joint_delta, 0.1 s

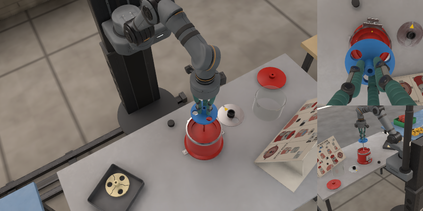R joints 2 -11 31 80 -23 81 -64, 620 52 285, 0 0 -100, -76 65 0, 22. Torso joints 809. Base. Camera 1151 -307 1305, -52 18 -83, 47 87 -11

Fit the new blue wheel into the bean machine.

R500499500507502492504488
